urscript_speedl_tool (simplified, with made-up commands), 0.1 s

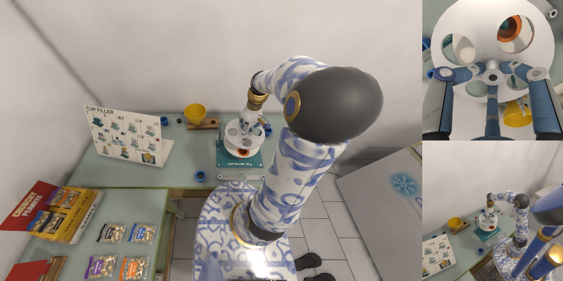R 168 530 429, -1 100 0, -100 -1 -1, 24, tips 0 -20 145, 17 10 145, -18 10 146. Base. Camera 756, 0 82 57, 100 0 0

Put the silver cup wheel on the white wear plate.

speedl(in_tool([-0.002, -0.001, 0.048, 0.00, 0.00, 0.00]), a=5)
rq_move(238)
set_thumb([0.000, 0.000, 0.000])
set_index([0.000, 0.000, 0.000])
set_middle([0.000, 0.000, 0.000])
set_base([0.000, 0.000, 0.00])
